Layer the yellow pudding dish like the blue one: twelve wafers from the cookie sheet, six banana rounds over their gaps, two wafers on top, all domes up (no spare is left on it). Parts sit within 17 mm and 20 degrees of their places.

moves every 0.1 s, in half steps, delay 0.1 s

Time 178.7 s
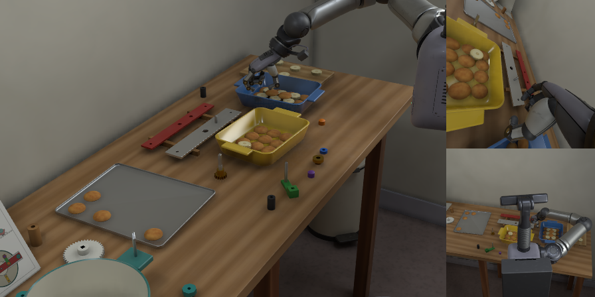C530 R524685653500600500401500486022t514515590i514564592m506536562r492534555e611626689

R547500634502502500500e582532521
R547498634e577534517
R545498634502502500500
R547498634
R547500634
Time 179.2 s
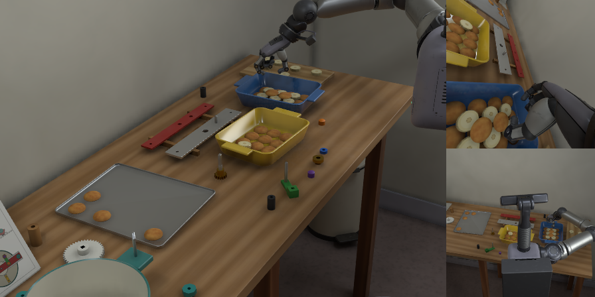C530 R533685681500600500401500488022t514515590i514564592m506536562r492534555e628633694

R545500634500502500500
R544502628
R541506619
R536516605
R532526588
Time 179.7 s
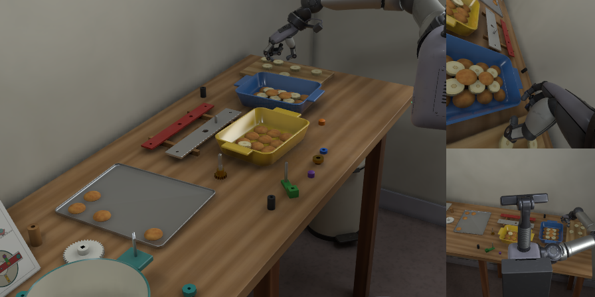C530 R541686707500600499401500489022t513515590i514564592m506536562r492534555e635636694

R523534565
R515538546
R509536525
R505528513
R504518504
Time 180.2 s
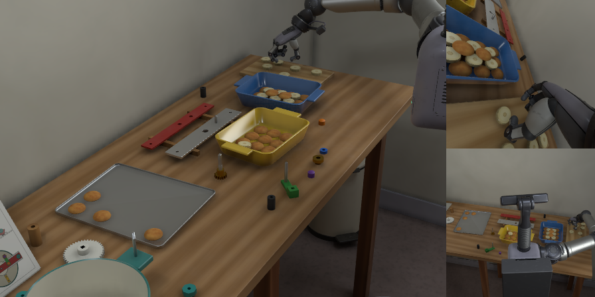C530 R545692718500600500401500489022t513515590i514564592m506536562r492534555e635638694

hold
R500502498
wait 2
R500506496t499495500i499504499
R500516496
R502530496
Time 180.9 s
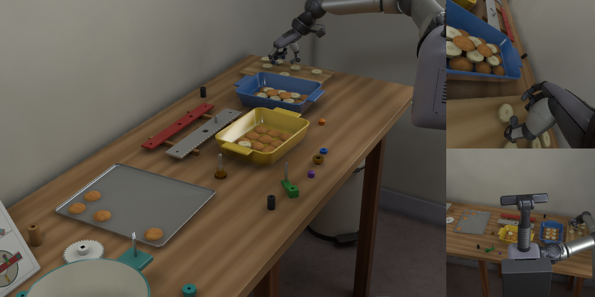C530 R545694719500600500401500489024t513514590i514565592m506536562r492534555e635638694

R500538496i500501500
R500542496
R500538496
R500532496500502500500
R500522498
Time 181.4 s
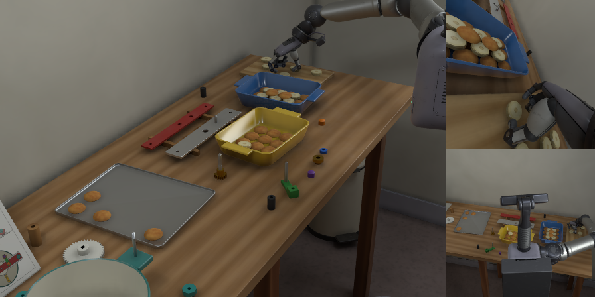C530 R545702719500600500401500489029t513511591i513568591m506536562r492534555e633640694

R500514498
hold
hold
hold
Rt501505500i500495500
hold
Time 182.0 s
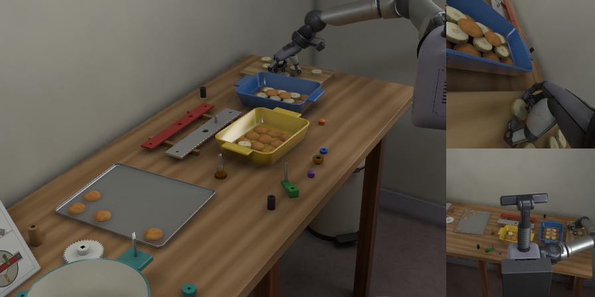C530 R545705719500600500401500490029t512511591i513568591m506536562r492534555e633640694

hold
Rt501503500i501495500
hold
Rt500502500i500495501
Rt500498500i499500500
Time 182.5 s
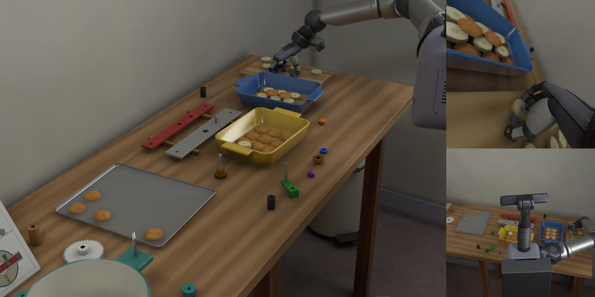C530 R545705719500600500401500490020t514516591i514561591m506536562r492534555e633640694

Rm500500499r500500499
Rt500501500i500498500m500500498r500500498
Ri500498500
Rt500501500m500500498
Rt500501500i500498500
Rr500500499
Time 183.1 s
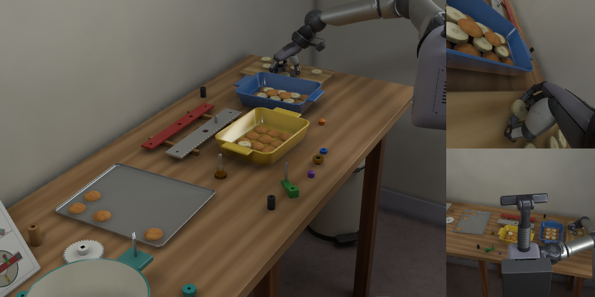C530 R545705719500600500401500490020t514516591i514560591m506536560r492534553e633640694

hold
R500498498i500498500
R500488498
R500476496
R499454494
R497438488
R493422473
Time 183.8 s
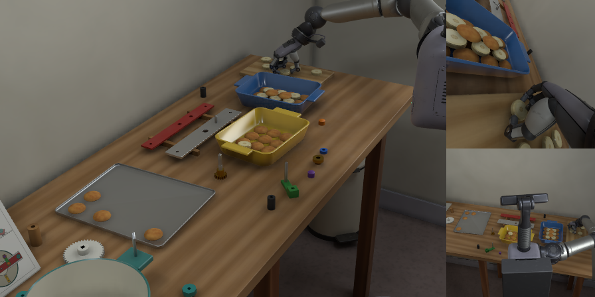C530 R545701718500600500401500490019t514516591i514559592m506536560r492534553e634640694

R485414452e516494500
R477422423500498500500t500502499i500498499
R470438396
R464460375
R461480365
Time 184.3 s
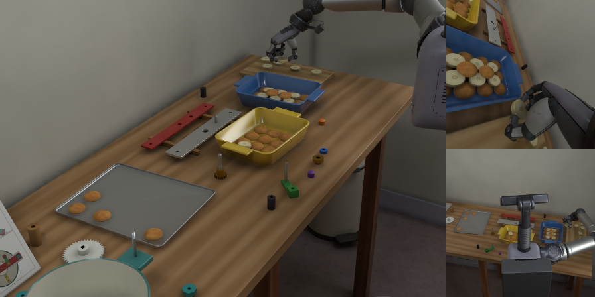C530 R541686705500600500401500489018t514517591i514559591m506536560r492534553e636638694

R458492360500498500500
R458498360
R458498360500498500500
R460498359500498500500
R460498359e431472488
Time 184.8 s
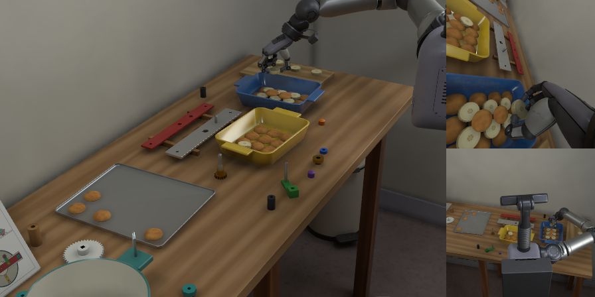C530 R533685678500600500401500488018t514517590i514559591m506536560r492534553e630633694

R460498359
R458500360498498500500
R460500360
R460500359e404468461
R460498360500498502500e403474455
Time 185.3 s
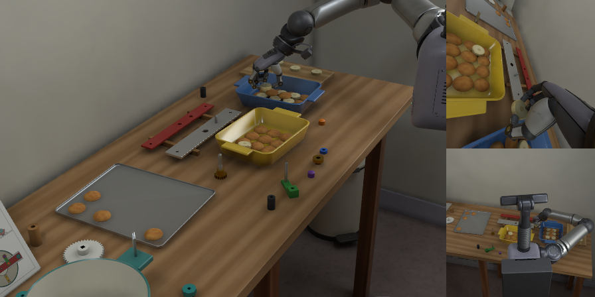C530 R525685650501600500401501487018t514517590i514559591m506536560r492534553e614627690

R461500365e403480449
R464506375
R467510387500498500500
R473518402
R479524423
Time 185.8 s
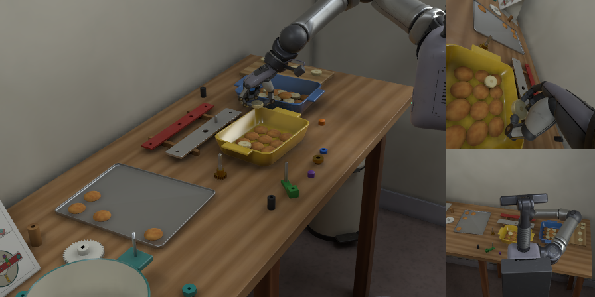C530 R518686625501600500401501486018t514517590i514559591m506536560r492534553e596622679

R484530444
R492530465
R496526481
R499516490
R501508494
